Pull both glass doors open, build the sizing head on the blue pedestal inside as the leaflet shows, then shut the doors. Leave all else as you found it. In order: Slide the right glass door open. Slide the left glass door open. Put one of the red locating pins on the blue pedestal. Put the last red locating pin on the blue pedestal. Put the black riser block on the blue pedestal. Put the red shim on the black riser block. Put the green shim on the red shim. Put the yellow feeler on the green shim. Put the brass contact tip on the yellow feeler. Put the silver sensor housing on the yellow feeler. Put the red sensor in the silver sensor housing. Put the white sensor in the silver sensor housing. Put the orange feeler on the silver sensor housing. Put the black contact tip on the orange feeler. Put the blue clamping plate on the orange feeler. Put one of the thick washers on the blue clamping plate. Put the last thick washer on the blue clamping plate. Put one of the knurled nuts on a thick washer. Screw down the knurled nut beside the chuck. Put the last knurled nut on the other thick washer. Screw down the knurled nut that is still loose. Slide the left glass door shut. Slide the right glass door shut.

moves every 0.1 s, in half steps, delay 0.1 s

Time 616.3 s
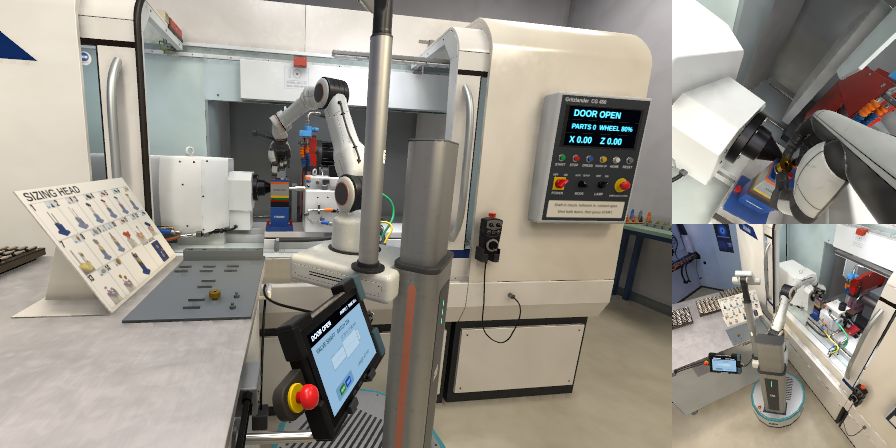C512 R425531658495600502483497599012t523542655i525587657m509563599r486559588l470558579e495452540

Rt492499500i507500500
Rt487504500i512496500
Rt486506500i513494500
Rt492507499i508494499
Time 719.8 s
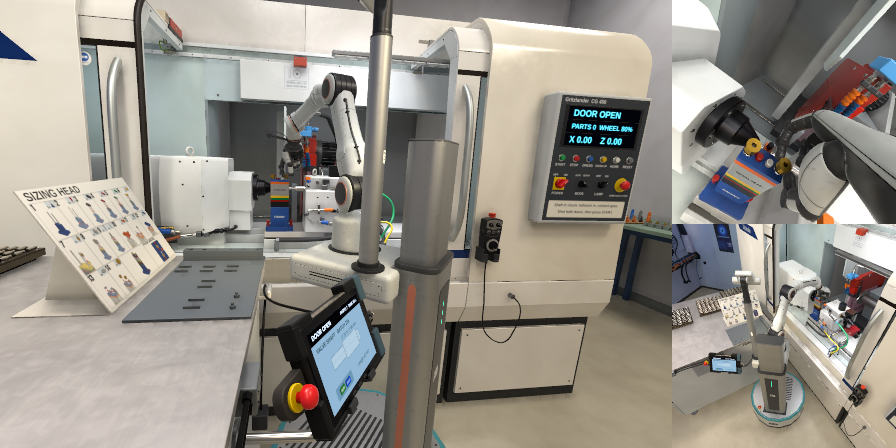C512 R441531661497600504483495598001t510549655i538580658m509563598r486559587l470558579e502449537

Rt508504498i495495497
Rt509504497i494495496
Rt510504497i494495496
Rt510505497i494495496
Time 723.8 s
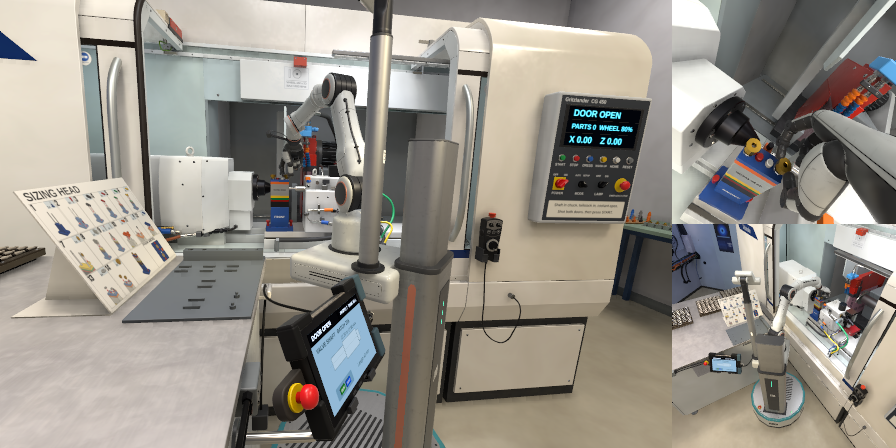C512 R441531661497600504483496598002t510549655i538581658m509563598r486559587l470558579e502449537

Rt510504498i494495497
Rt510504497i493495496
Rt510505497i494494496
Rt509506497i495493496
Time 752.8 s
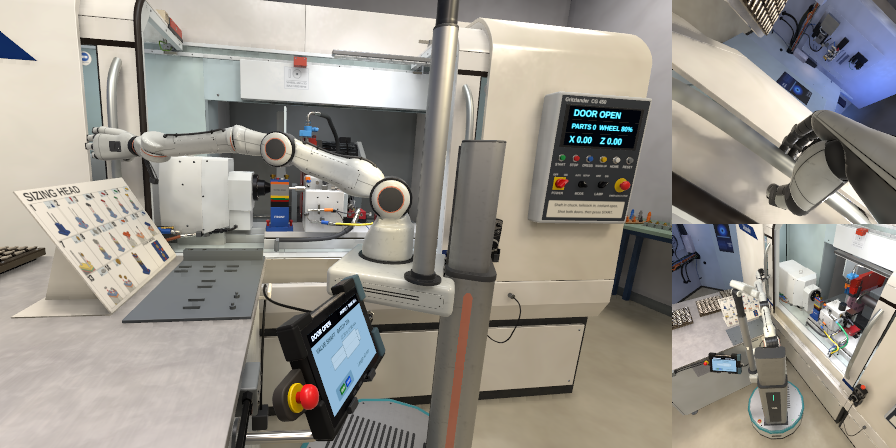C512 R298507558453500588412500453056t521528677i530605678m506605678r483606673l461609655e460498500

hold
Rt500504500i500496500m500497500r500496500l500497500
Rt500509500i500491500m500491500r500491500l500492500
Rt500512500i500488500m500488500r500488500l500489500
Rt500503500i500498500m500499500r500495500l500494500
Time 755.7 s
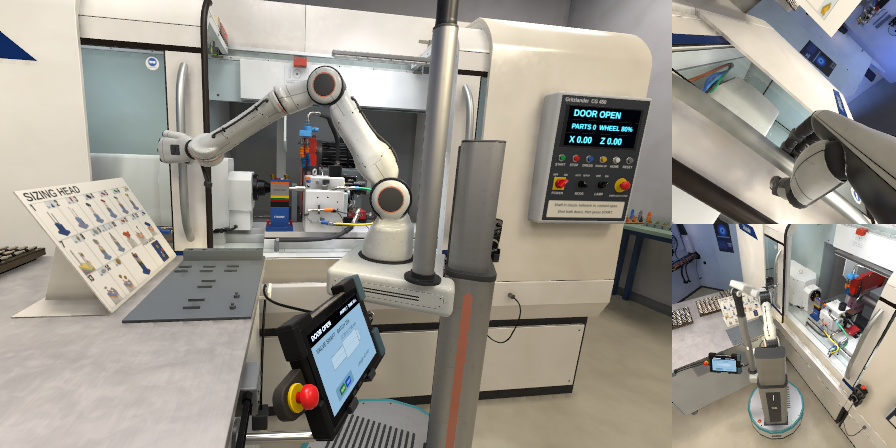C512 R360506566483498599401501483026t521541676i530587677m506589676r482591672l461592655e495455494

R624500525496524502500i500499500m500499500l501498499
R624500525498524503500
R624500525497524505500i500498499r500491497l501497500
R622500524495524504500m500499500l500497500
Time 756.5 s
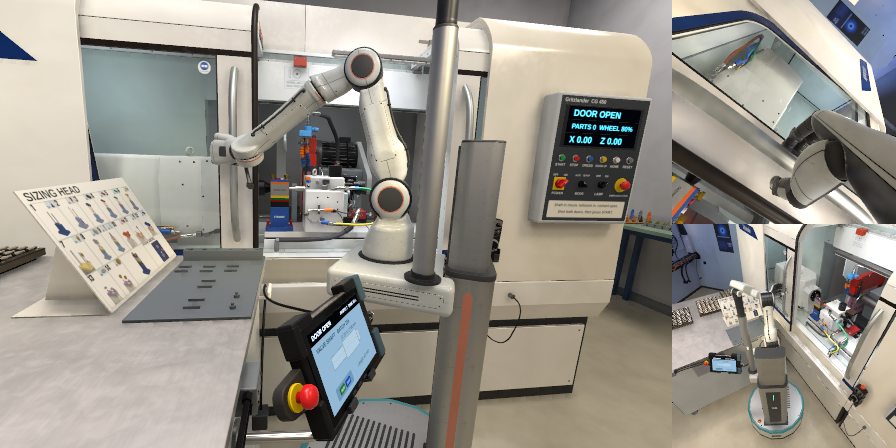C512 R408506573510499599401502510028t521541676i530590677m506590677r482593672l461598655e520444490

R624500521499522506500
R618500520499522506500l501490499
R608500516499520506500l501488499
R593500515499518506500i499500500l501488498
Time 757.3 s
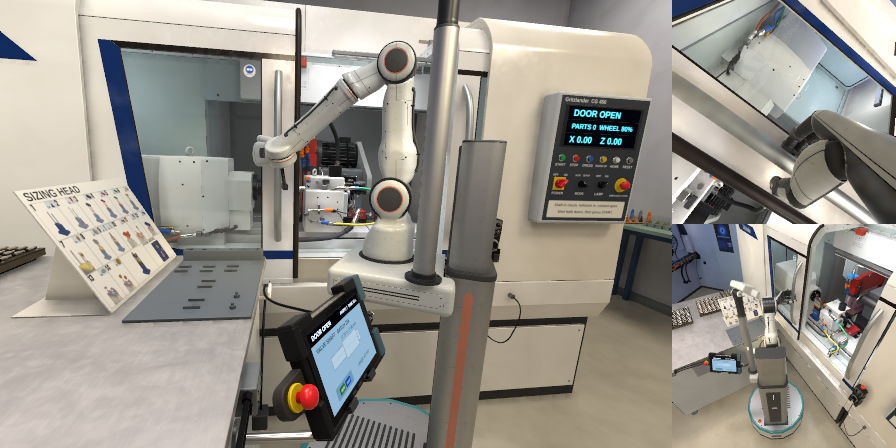C512 R446506579531500595405501531029t521541676i530591678m506591677r483587672l460594655e541441487

R537500503501506503500r500501500
R533500503500506504500r500501500
R530500504r500501500l501493499
R528500504500504504500r501501500
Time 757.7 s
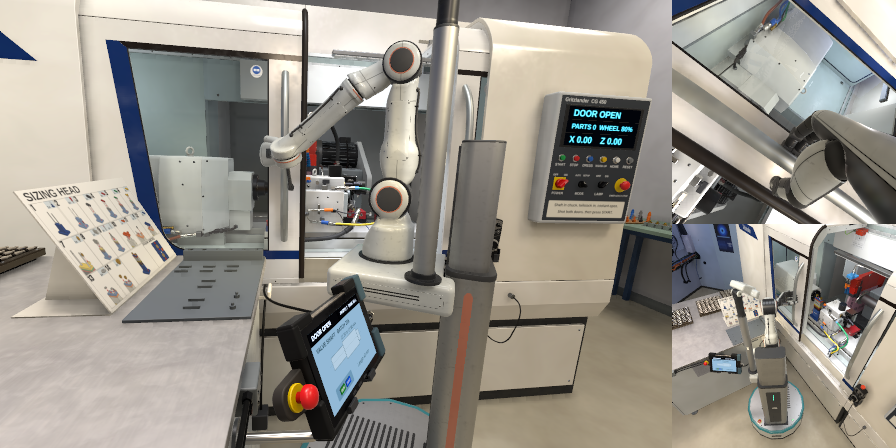C512 R454506579535499594407502535029t521541676i530592678m506591677r482590672l460595655e544441486

R526500503
R526500503
R525500505500504507500r499500500l502488499
R522500506
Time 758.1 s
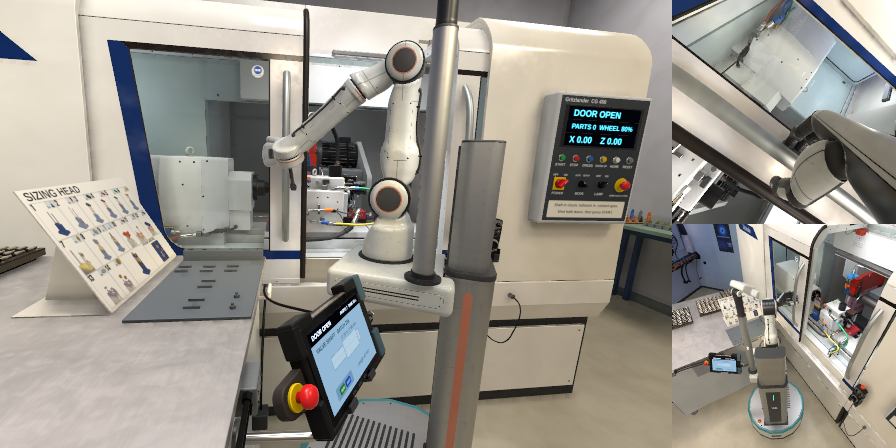C512 R456506580536499593407503536029t521541676i530592678m506591677r483592672l459600655e546441485

Rl502484498
Rl502482498
Rr500501500l502481497
R513500498t500496500i500503500m500504500r500504500l502484497
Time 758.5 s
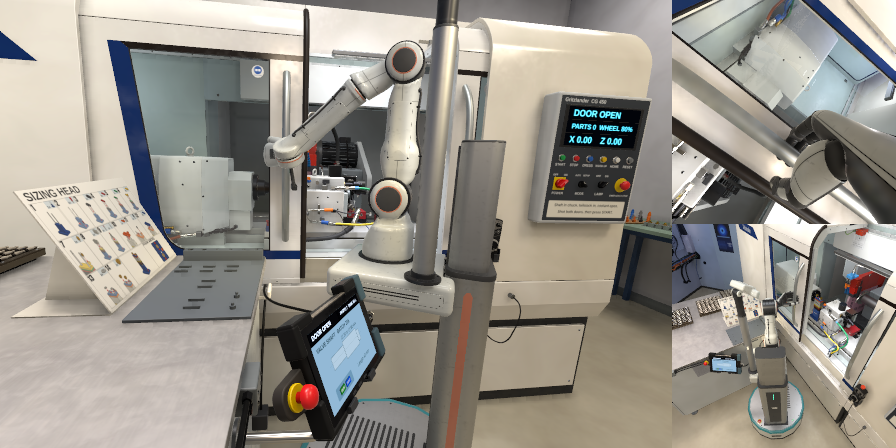C512 R458507580538499593407503538030t521541676i530592678m506591677r482592672l459601656e546441485

R504500498t500491500i500509500m500510500r500510501l504490498
R493498496t500488500i500512500m500513500r500513500l504494499
R494500494r500509500l503495499
Rl503496499
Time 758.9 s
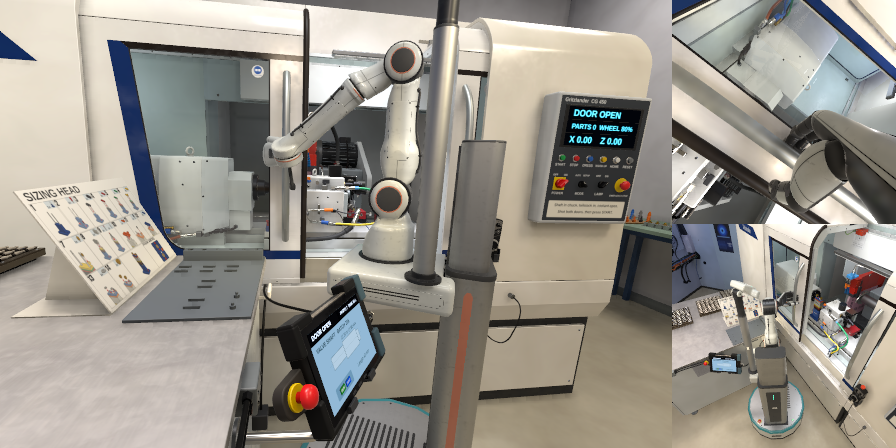C512 R457506580539500592408502539047t521533676i530601678m506601677r482602673l461599655e544441486

R499500490l503497499
R499498481l503499500
R498498464l502500500
R498500448l501501500
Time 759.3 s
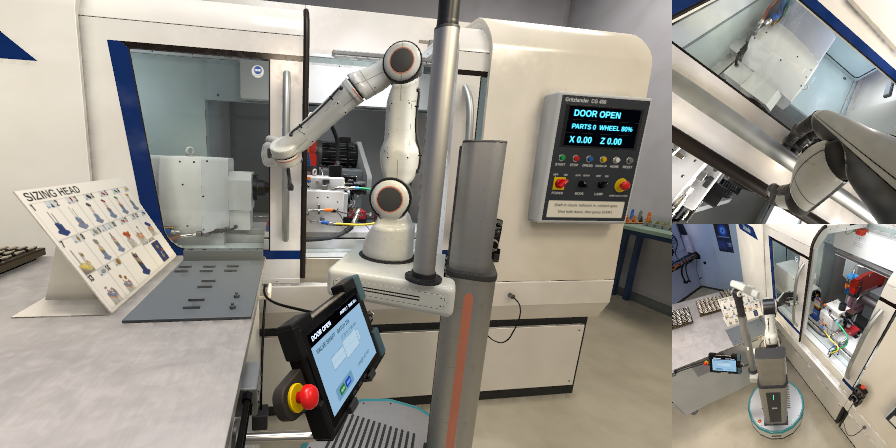C512 R456507579538500592408501538055t521528676i530605678m506605677r482606672l463601655e544441486

R495500444l500501500
R498500448i500498500l498507500
R498500455i500497500m500497500l497507500
R497500466
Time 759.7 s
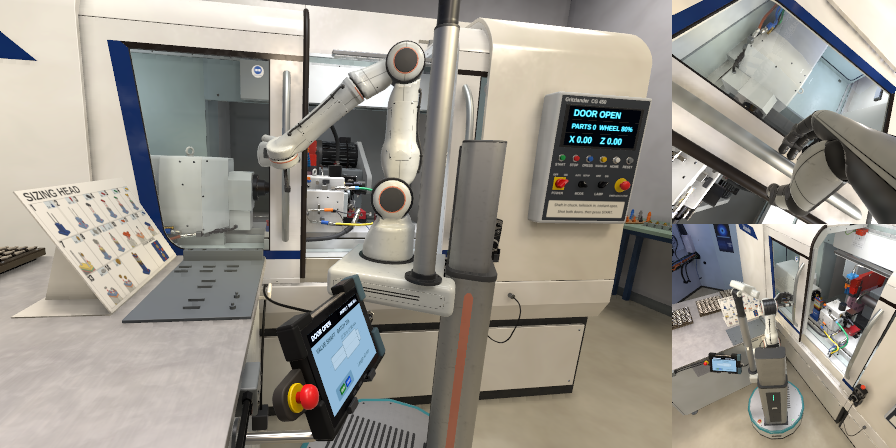C512 R454507569537500593407500537057t521528676i530607678m506607678r482606672l464602655e545441486

R498500483
R501500494
R502500501
hold
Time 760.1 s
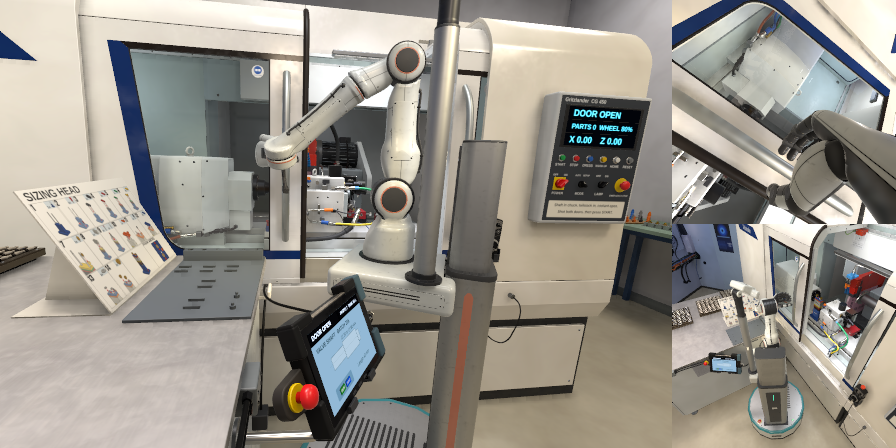C512 R454507562538500593407500538056t521528676i530605678m506605678r482606672l461608655e545441486

hold
hold
R500500500
hold
hold
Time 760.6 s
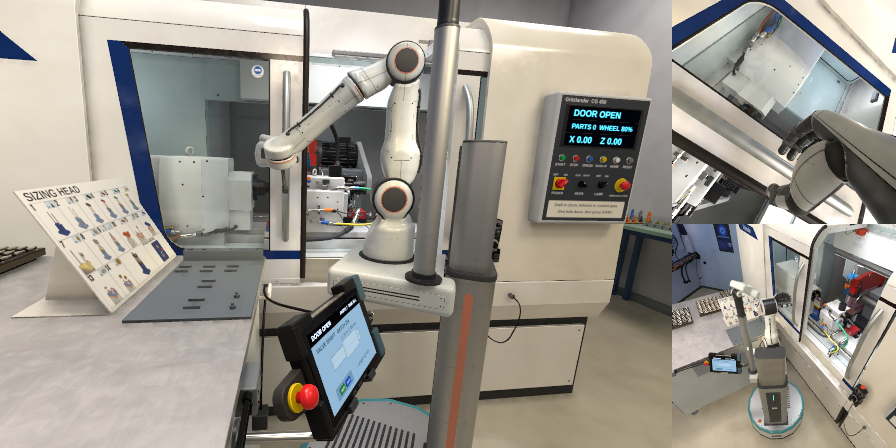C512 R454507562538500593407500538056t521528676i530605678m506605678r482606672l461608655e544441486

hold
R499496481498500503500
R500494461495502509500
R515492446493510517500
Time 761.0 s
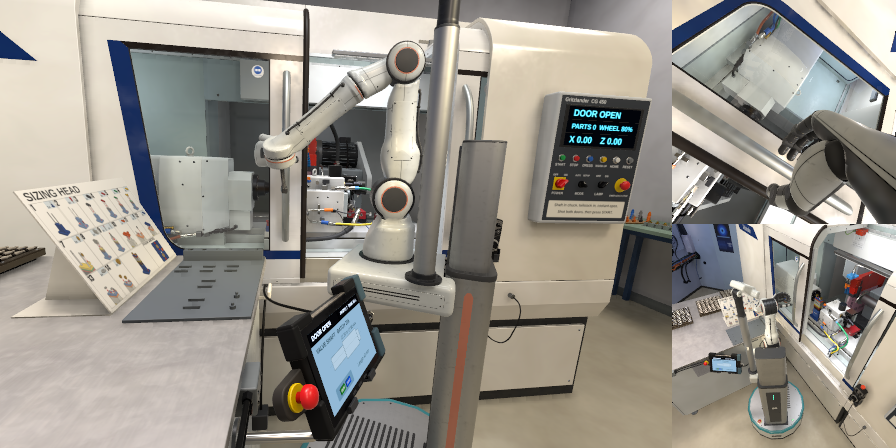C512 R454507560538501593407499538056t521528676i530605678m506605678r482606672l461608655e544441486

R536496449489520524500
R557504477484530528500
R575510511483538529500
R585514537486542531500
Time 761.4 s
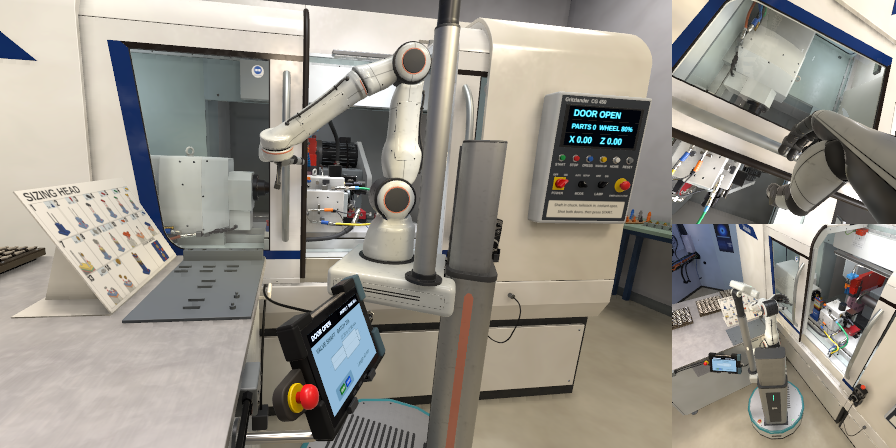C512 R461507551548515587414488549055t521528676i530605678m506605678r482606672l461608655e547441487

R589516549489544531500
R590516556492544530500
R589514558497542529500
R592514557500542528500
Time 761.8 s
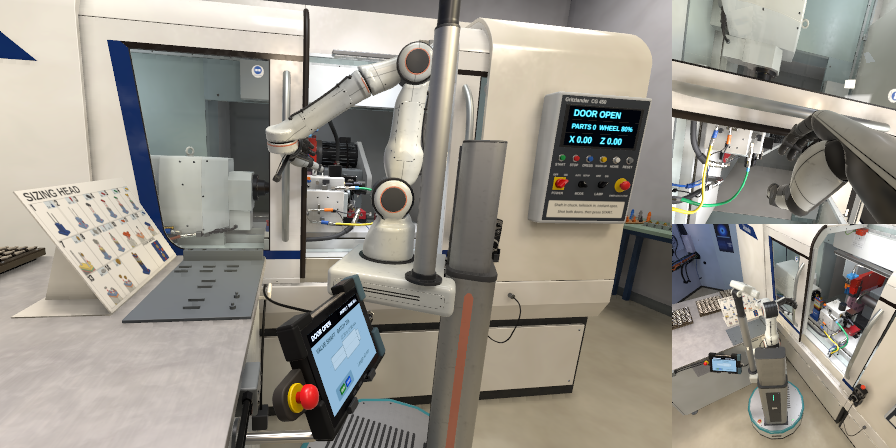C512 R483512561567538563441475577055t521528676i530605678m506605678r482606672l461608655e551441485

R593512556502540529500
R594512557504542530500
R594512554506542529500
R595514552510540527500
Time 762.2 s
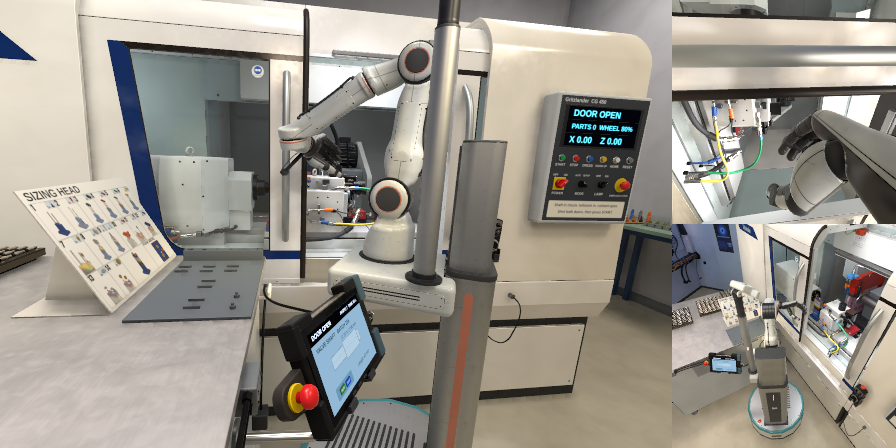C512 R501515571574552544470466589055t521528676i530605678m506605678r482606672l461608655e553442482

R597512552513540526500
R597512552515540527500
R593512551516540528500
R590510552517540526500
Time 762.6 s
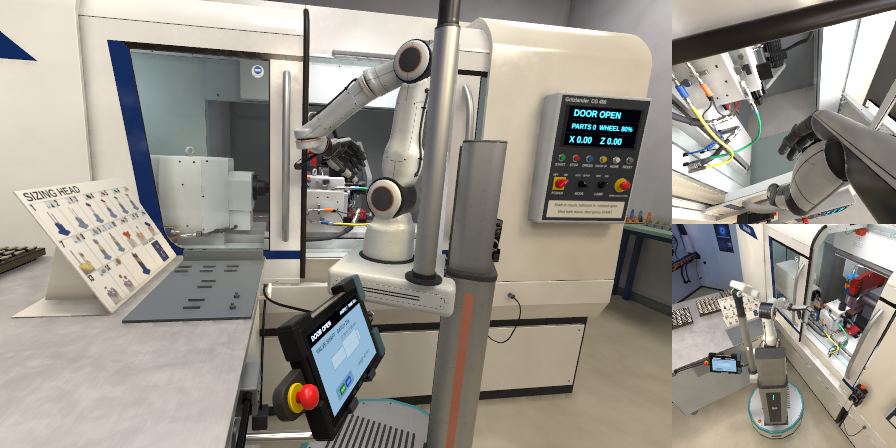C512 R523520582571567523511457590055t521528676i530605678m506605678r482606672l461608655e552442479

R592510553520540525500
R592512553523538525500
R591514555525536524500
R591514555525536524500
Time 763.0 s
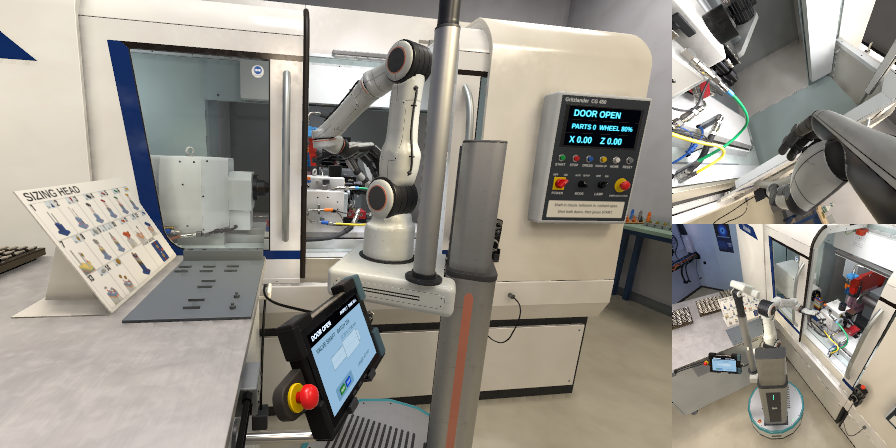C512 R540523592562577513543453577055t521528676i530605678m506605678r482606672l461608655e546441481

R595514555527536525500
R597514549528534523500
R598516543529534521500
R601516533531534522500
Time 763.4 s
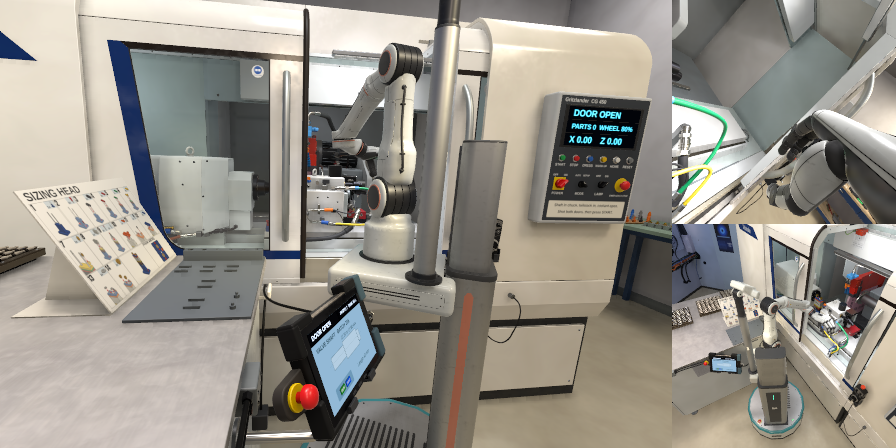C512 R562527605547587513573453550055t521528676i530605678m506605678r482606672l461608655e542441487

R604514521531532522500
R603510502533532523500
R602508483533534523500
R599504460534534522500
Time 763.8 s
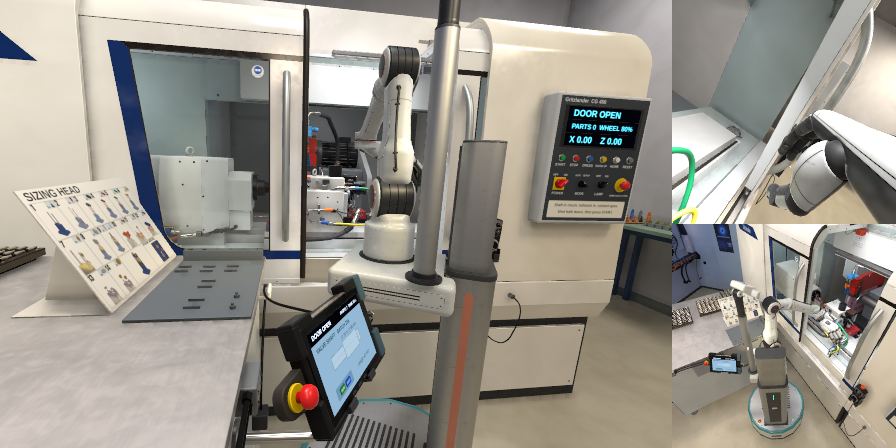C512 R583531609534592522590462520055t521528676i530605678m506605678r482606672l461608655e542441490

R592500445535532520500
R584494431536532518500
R580488426538532518500
R575480430540532514500
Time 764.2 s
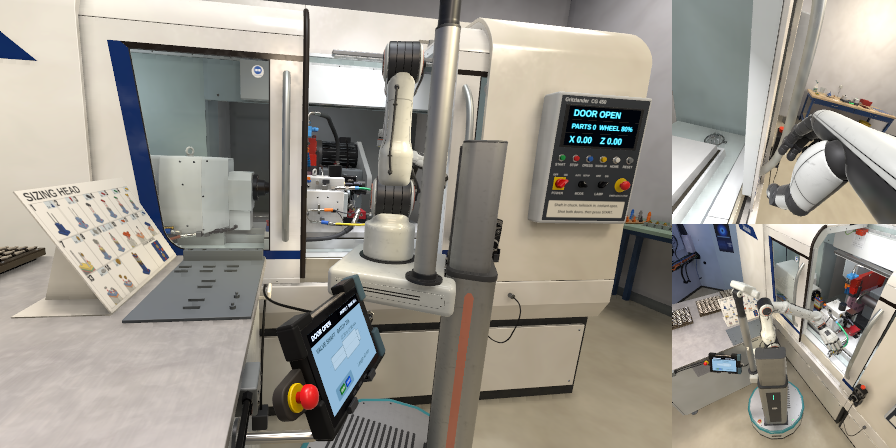C512 R602531598525589539597477490055t521528676i530605678m506605678r482606672l461608655e542441480

R573472438541530510500
R575460451541526505500
R578448464544524500500
R577440482541522496500
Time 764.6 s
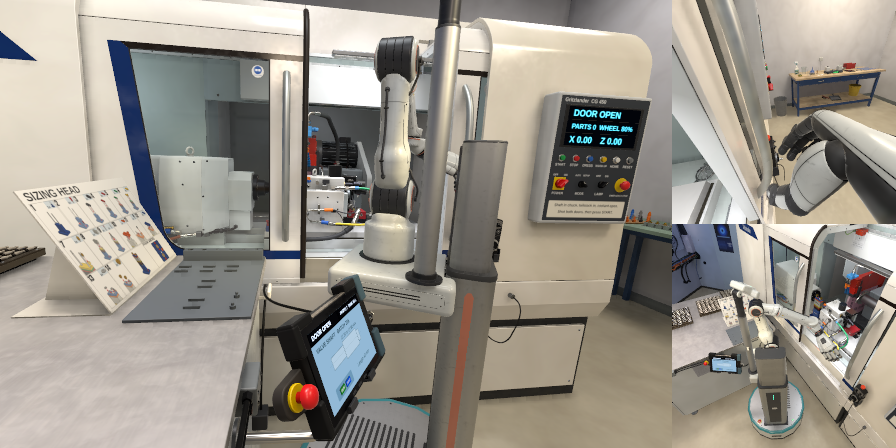C512 R619523587528575560594492466055t521528676i530605678m506605678r482606672l461608655e536443467

R574438496536518493500
R565440507530512492500
R554450510524508491500
R538464510516506493500
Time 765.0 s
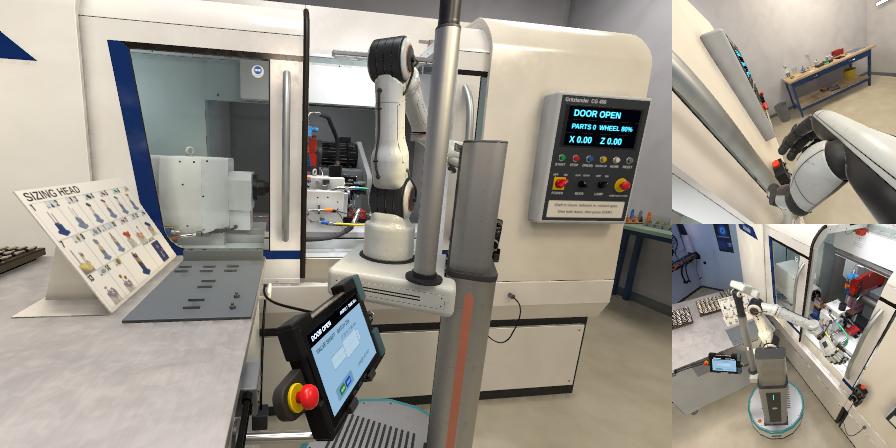C512 R634510588536556574590500457055t521528676i530605678m506605678r482606672l461608655e532444467

R524476511512504495500
R515490522
R508504535
R505512544
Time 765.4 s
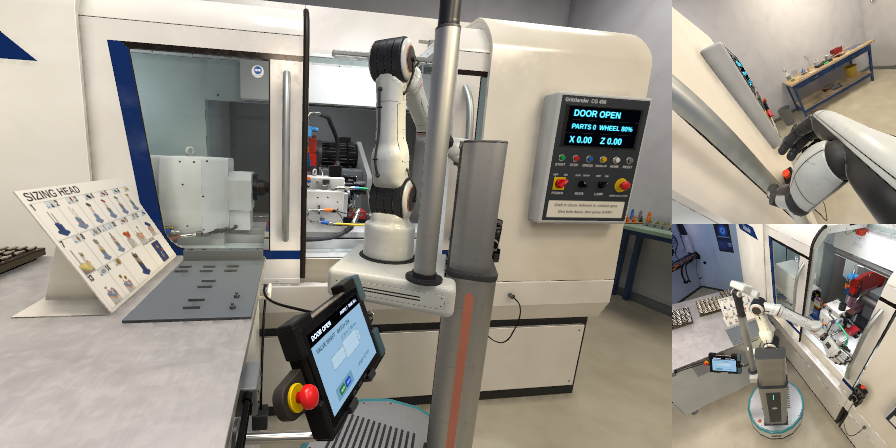C512 R639505591539550577589501455055t521528676i530605678m506605678r482606672l461608655e533443471

R505512544
R505510540
R503508532
R502506524
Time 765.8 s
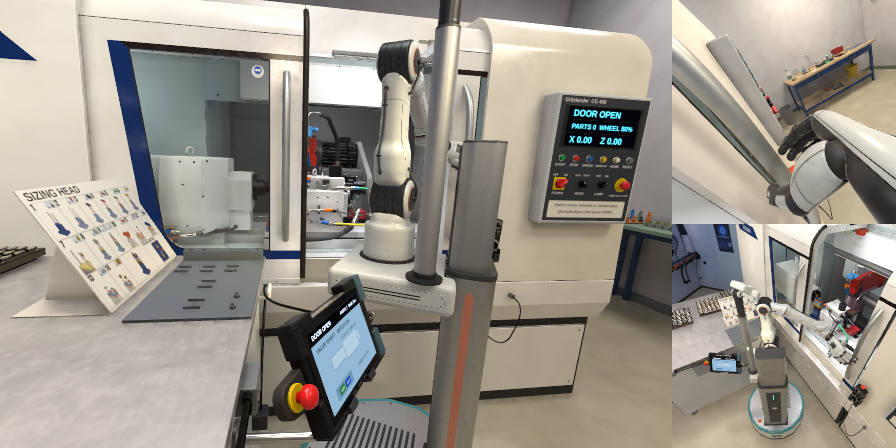C512 R641508601539550577589500454055t521528676i530605678m506605678r482606672l461608655e539441480

R500504516
R499500509
hold
hold
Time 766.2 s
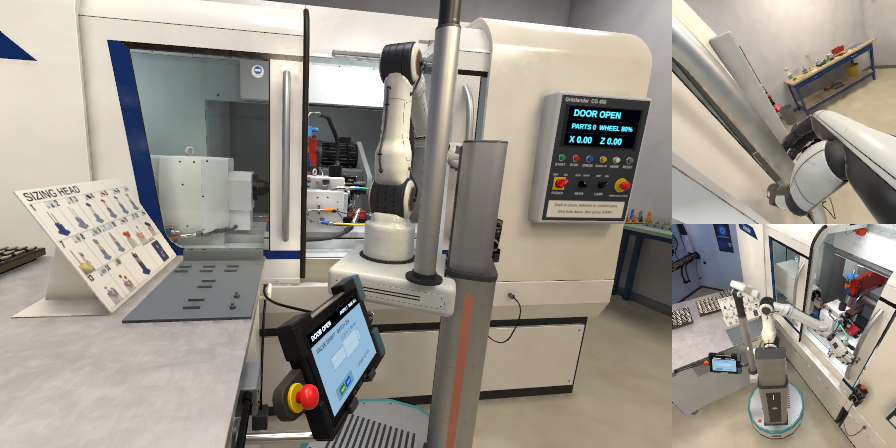C512 R641509605539550577589500454055t521528676i530605678m506605678r482606672l461608655e541441484

hold
hold
R497498498
R495498497
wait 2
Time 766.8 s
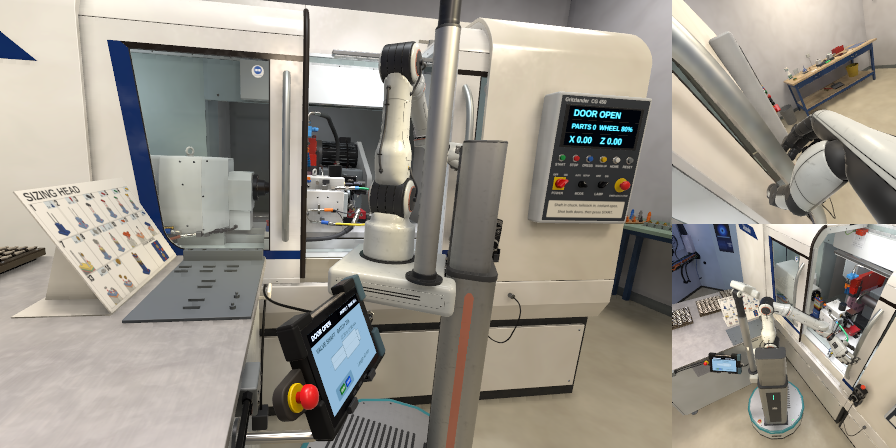C512 R641509604539550577589500454055t521528676i530605678m506605678r482606672l461608655e541441483

R497498501
hold
Rt501503500i500497500m500497500r500497500l500497500
Rt501508500i500492500m500492500r500492500l500492500
Rt500511500i500488500m500488500r500488500l500488500
Rt500499500i500499500m499500500r500494500l500494500
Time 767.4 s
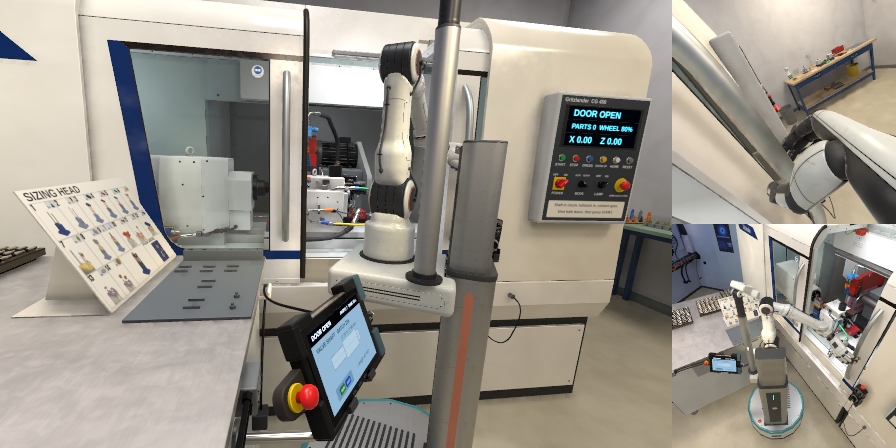C512 R641509604539550577589500454049t521531676i530601678m506601678r482602672l461605655e541441483

Rt500507499i500496499m500498499r500495500l500495500
Rt500501500i500497500m500497500l500498500
Rt500503500m500495500
Rt500502500m500496500
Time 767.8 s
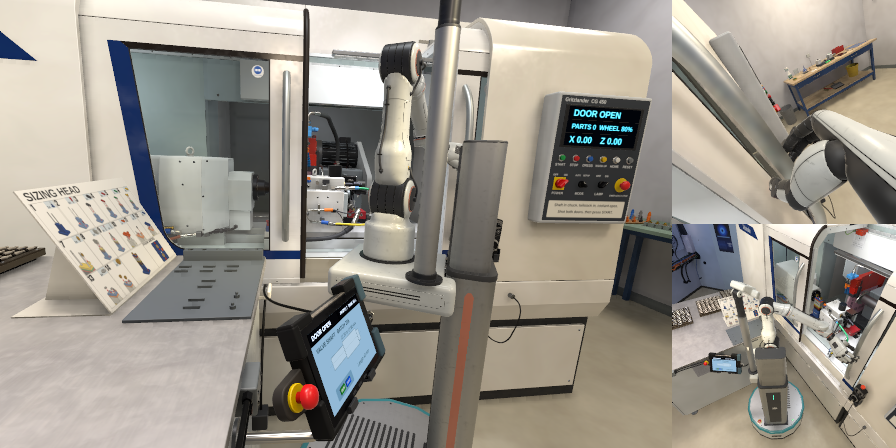C512 R641509604539550577589500454035t522539676i530594678m506596678r482594673l461596655e541441483

Rt501508498i500496499
Rt501519495i500491497m500496498r500495500l500495500
Rt502524493i499488496m500494498
Rt501516496i499493498m500495498r501496499
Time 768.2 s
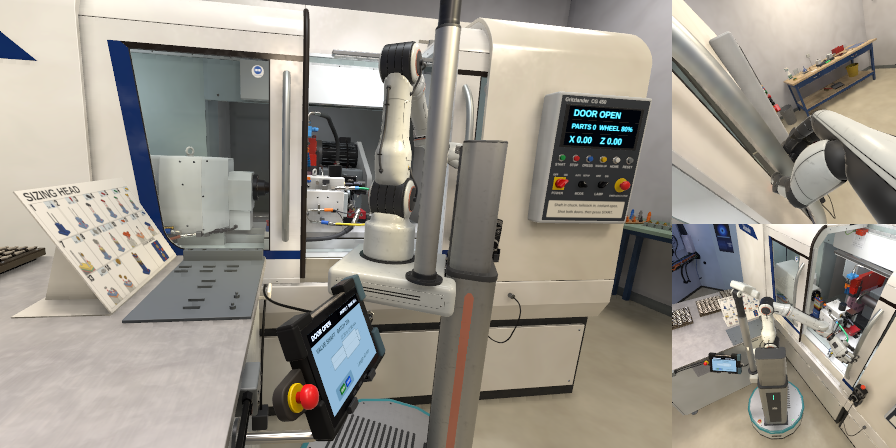C512 R641509604539550577589500455020t522548674i530586676m506592677r482592673l461593655e541441483

Rt500508498i500498500m500495499r501496499l500498500
Rt500504499i500500501m500496499
R497500498t500502500i500501501m500498500r500498499
R488500497t499499501i500502501
R477500496m500497500
R451500493t499498500r500498499l499498500
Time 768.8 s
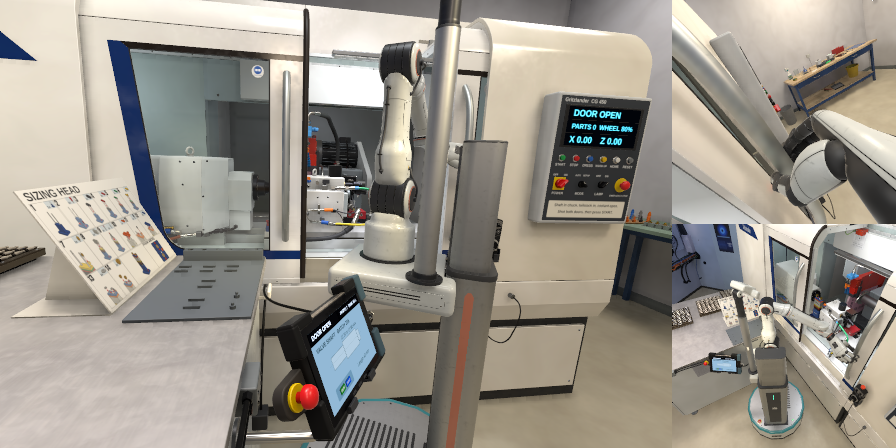C512 R641509604539550577589500454021t523547675i529587677m505593678r482593673l461590655e541441483

R424500491t500498500m500494498r500498499
R396500488500498500500t500494501i499496498m500491496r501497499l500506500
R378500487i498488497m501485495
R406500495501496503500i498480496m501479493r501495499
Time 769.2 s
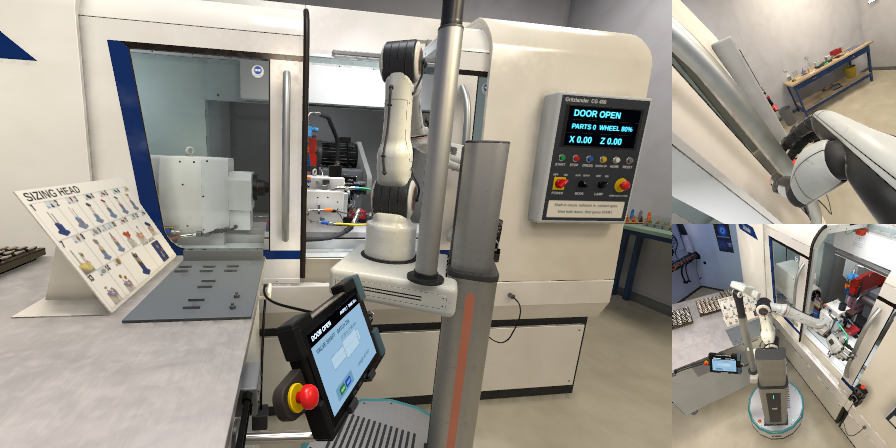C512 R630509602541550577589499454042t522545676i531607681m505608682r482596673l461590655e539441477

Ri498473495m501475492r500499500
Ri499474494m501477492
R495498516i499483495m501484495r500501500
Ri500496499
